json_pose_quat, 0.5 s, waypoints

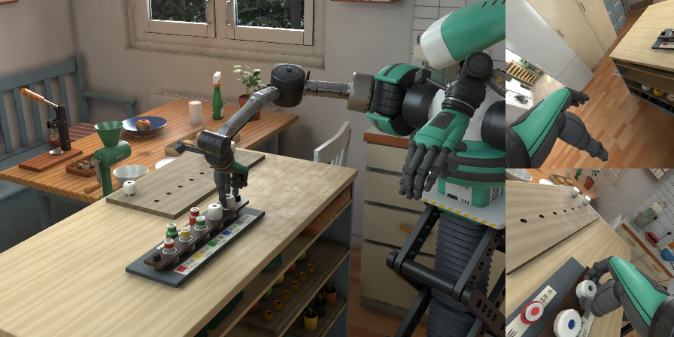R 476 -413 70, 0 0 -100, -85 -52 0, 30, tips 15 23 124, 24 68 125, 6 69 125, -9 41 57, -21 41 52. L 444 170 298, 0 0 -100, -100 0 0, 96, tips 15 12 123, 21 -106 124, 4 -106 125, -13 -107 122, -28 -104 102. Base. Camera 1334 763 747, -58 -72 -38, -77 63 -2
{"right": {"position": [0.476, -0.413, 0.070], "rotation": [0.001, 0.872, -0.490, -0.001], "gripper": 0.030, "thumb": [0.015, 0.023, 0.124], "index": [0.024, 0.068, 0.125], "middle": [0.006, 0.069, 0.125], "ring": [-0.009, 0.041, 0.057], "little": [-0.021, 0.041, 0.052]}, "left": {"position": [0.444, 0.170, 0.298], "rotation": [0.000, -0.707, 0.707, 0.000], "gripper": 0.096, "thumb": [0.015, 0.012, 0.123], "index": [0.021, -0.106, 0.124], "middle": [0.004, -0.106, 0.125], "ring": [-0.013, -0.107, 0.122], "little": [-0.028, -0.104, 0.102]}, "base": [0.000, 0.000, 0.000]}

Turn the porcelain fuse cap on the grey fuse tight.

{"right": {"position": [0.475, -0.412, 0.070], "rotation": [0.005, 0.503, -0.864, 0.002], "gripper": 0.015, "thumb": [0.016, 0.046, 0.118], "index": [0.022, 0.056, 0.122], "middle": [0.005, 0.059, 0.121], "ring": [-0.010, 0.042, 0.057], "little": [-0.021, 0.042, 0.050]}, "left": {"position": [0.443, 0.171, 0.298]}}
